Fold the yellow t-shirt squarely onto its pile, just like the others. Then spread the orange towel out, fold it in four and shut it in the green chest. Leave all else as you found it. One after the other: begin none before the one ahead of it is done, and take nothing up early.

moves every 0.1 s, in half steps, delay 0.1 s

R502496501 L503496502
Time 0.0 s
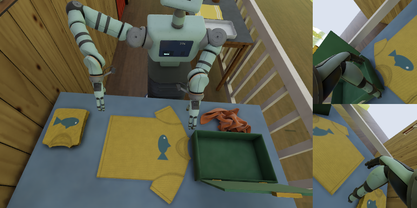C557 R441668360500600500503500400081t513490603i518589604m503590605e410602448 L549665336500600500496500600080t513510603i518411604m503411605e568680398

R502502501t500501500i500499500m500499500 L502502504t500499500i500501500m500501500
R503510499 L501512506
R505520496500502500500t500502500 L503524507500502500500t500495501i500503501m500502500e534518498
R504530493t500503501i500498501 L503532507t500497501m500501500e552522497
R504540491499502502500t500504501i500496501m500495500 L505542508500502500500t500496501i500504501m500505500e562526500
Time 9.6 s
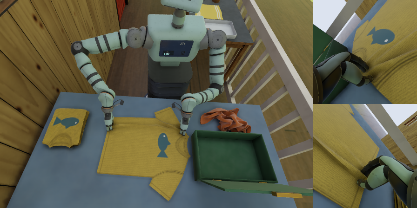C557 R444719348500600500494500400011t513530602i518551604m504554604e406641425 L549719342500600500505500600013t513472603i518447604m504445604e610695407

Rm500492497 Lt503477487i499517492m500509497
Rt503524487i497483493m500493498 L502500504t503480489i500515493m500506498
Rt503521489i498484493 Lt501483492i498513495m500505499
R501502503t502517492i498486495m500495499 L500502500t499486494i495510497m500504499
Rt500511496i497490497m500496500 Lt499492497i497507498m500502500
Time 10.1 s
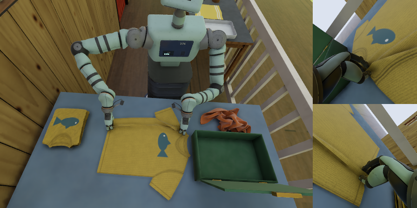C557 R444719348500600500494500400001t515536601i520549604m503549603e406641425 L550719342500600499505501600000t516464601i521451603m503451603e610695407

Rt500506498i499493498m500498500 Lt499496499i499505499m501501501
Rt500503499i499495499m500499500 L502504501t499499500i499503499m501500501
Rt500502500i500496499 Lt499498500
L502502501
Rt500507498i500494499m501498500 Lt500494498i500505499m500501500
Rt502518492i499487495m501495498 Lt502482492i500512495m500505498
Rt504529483i498479490m501490496 Lt504471483i499520490m500510495
Ri498480490 Lt504471482i499521489
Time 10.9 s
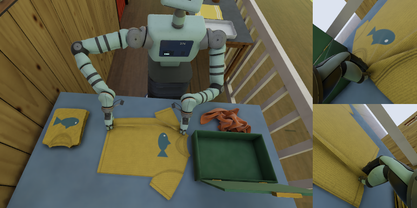C557 R444719348500600500494500400001t514534603i518548604m504548604e406641425 L550719342500600499505501600000t514465602i518452604m504452604e610695407

R501502503t504530482i498479489m500491495 Lt504470481i498522489m500510495
Rt504532480i498477488m500490495 Lt504470480i498523488
Rm500489494 Lt504469480m501510495
Rt504533479i498476487 Li498524488
hold
Ri499475487 Lm501510495
Lt504468479i498524487m501511495
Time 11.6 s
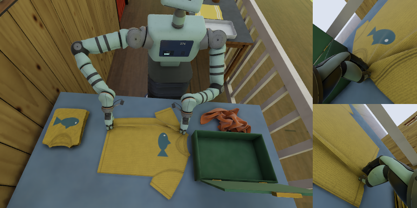C557 R444719348500600500494500400000t513535603i517548605m503547604e406641425 L550718342500600499505501600000t514464603i518452605m504454604e610695407

R499504502 L501502503
Rt505533479
Li498525487
Rm502488495
hold
R499500502m501488494 L500500500
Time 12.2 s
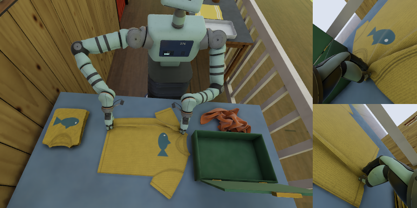C557 R444719348500600500494500400000t513535603i517548605m504547604e406641425 L550718342500600499505501600000t515464603i518452605m506454604e610695407

R500492500 L501492498
R499482497 L502480497
R499468494t504534478i498475486 L503466495t504467478i498525486
R500456493 L503456492
R499448490i498475486 L502450489502500501500
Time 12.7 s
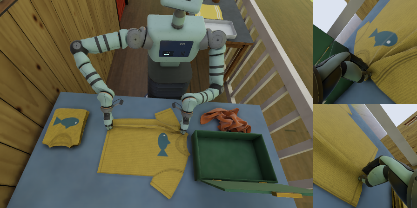C557 R444715347500600500494500400000t514535603i518548605m507546605e406638425 L550715341500600500505500600000t515465603i518452605m506455604e609694406

R499446487 L501448487
R499448483500498500500 L502448482
R499450480 L501450479
R500450478 L500452478e491472470
R499452476 L501452477
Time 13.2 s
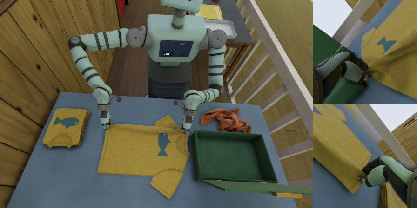C557 R443703343500600500495500400000t515535603i518548605m508546605e406632425 L550703337500600501505499600000t515465603i518452605m506455604e605690400

R500452474 L503454473
R500452471 L501454469
R499454468 L499456468
R499456464 L500456467
R500458462 L502458463
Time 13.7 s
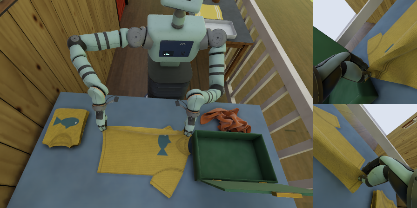C557 R442690334500600500495500400000t515535603i518548605m508546605e407630421 L549689328500600501505499600000t515465603i518452605m506455604e602681392

R502458461 L502460461
R501460458 L501460458
R499462457 L499460457
R499462454 L499462454
R499464454 L500466455
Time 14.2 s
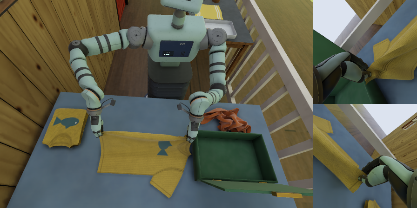C557 R442679322500600500495500400000t515535603i518548605m508546605e411631413 L549679316500600501505499600000t515465603i518452605m506455604e598670384

R500470460 L500470460
R500476467 L500476467
R502482475 L502482475
R501486484 L503488485
L502492497
